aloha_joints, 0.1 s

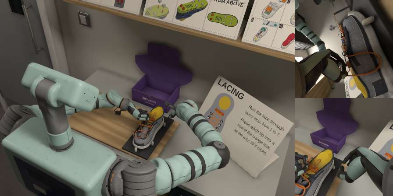R joints 65 46 -69 82 80 -44 77, 581 -84 150, -10 54 -84, 99 2 -10, 3, tips 15 28 91, 15 51 92, 5 36 62. L joints 48 30 -50 62 -57 58 1, 556 16 125, 65 -67 -36, 67 73 -15, 0, tips 12 -38 89, 16 -49 92, 5 -38 53. Torso joints 358. Base. Camera -366 -492 1150, 66 37 -65, 49 -87 0
[0.842, 0.523, -0.878, 1.087, -0.990, 1.004, 0.025, 0.00, 0.012, -0.038, 0.089, 0.016, -0.049, 0.092, 0.005, -0.038, 0.053, 1.141, 0.799, -1.211, 1.435, 1.391, -0.774, 1.344, 0.04, 0.015, 0.028, 0.091, 0.015, 0.051, 0.092, 0.005, 0.036, 0.062, 0.358, 0.000, 0.000, 0.000]

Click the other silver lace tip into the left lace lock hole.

[0.843, 0.524, -0.878, 1.088, -0.991, 1.001, 0.029, 0.00, 0.018, -0.054, 0.077, 0.018, -0.032, 0.081, 0.005, -0.038, 0.053, 1.141, 0.800, -1.211, 1.435, 1.392, -0.774, 1.343, 0.04, 0.015, 0.028, 0.091, 0.015, 0.051, 0.092, 0.005, 0.036, 0.062, 0.358, 0.000, 0.000, 0.000]
